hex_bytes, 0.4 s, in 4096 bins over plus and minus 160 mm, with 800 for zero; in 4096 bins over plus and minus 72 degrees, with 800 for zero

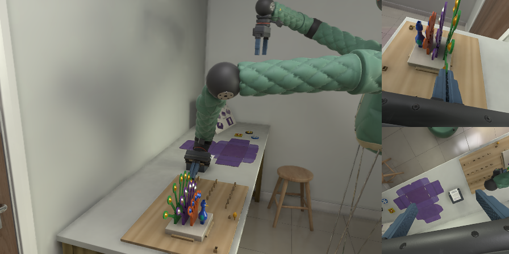R 343 24 1500, 0 100 0, -49 0 -87, 110. L 22 542 1174, -25 58 -77, -95 0 31, 2. Camera 688, 1 26 96, 100 -3 0

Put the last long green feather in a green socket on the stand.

800800800800800800000800800800800800800CBC
